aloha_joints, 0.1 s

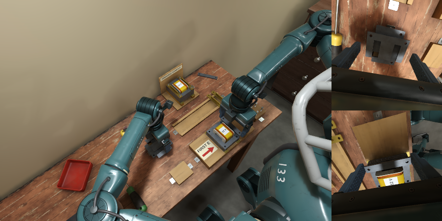R joints 104 33 -103 125 -84 79 1, 331 -86 80, 0 0 -100, -100 1 0, 95. L joints 91 39 -95 98 -89 86 -31, 472 159 61, -1 0 -100, -100 1 1, 104. Torso joints 290. Base. Camera 143 298 787, 47 -28 -84, -61 -78 -9
[1.595, 0.674, -1.654, 1.708, -1.547, 1.504, -0.546, 0.95, 1.809, 0.574, -1.803, 2.186, -1.461, 1.374, 0.018, 0.86, 0.290, 0.000, 0.000, 0.000]

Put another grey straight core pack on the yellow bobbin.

[1.595, 0.674, -1.654, 1.708, -1.547, 1.504, -0.546, 0.95, 1.796, 0.564, -1.812, 2.179, -1.478, 1.366, 0.023, 0.79, 0.290, 0.000, 0.000, 0.000]
